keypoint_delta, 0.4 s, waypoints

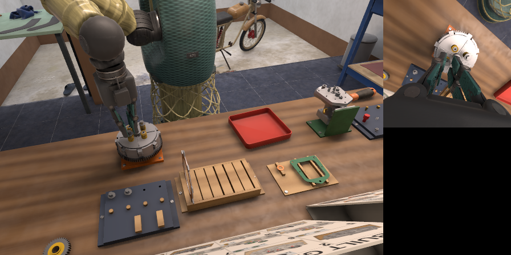R -187 406 491, 1 100 0, 87 -1 49, 15. Base. Camera 529, -3 65 76, 100 4 0

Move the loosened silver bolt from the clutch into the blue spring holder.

R499500500499500530502500469 B500500500
